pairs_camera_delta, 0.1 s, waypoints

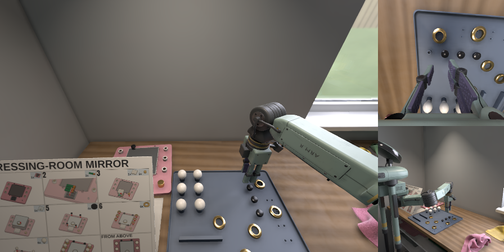R 215 175 559, -1 82 57, 8 57 -82, 33. Base. Camera 549, 0 -83 -56

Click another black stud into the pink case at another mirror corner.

position x=+22 y=+29 z=+8 rotation rx=-0.3 ry=-0.2 rz=-0.5 | base forward=+0 left=+1 turn_left=+0.0
